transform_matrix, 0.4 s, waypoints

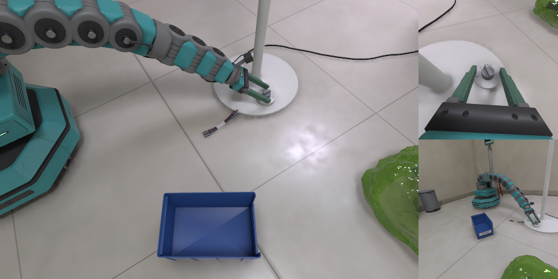R 298 863 53, 43 67 -61, 84 -54 0, 54. Camera 706 447 716, -46 20 -86, 51 86 -8
matrix: 0.327 0.843 0.428 0.298 0.514 -0.538 0.668 0.863 0.793 0.002 -0.609 0.053; gripper: 0.054

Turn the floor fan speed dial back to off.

matrix: 0.327 0.843 0.428 0.298 0.515 -0.538 0.667 0.863 0.792 0.002 -0.610 0.053; gripper: 0.004
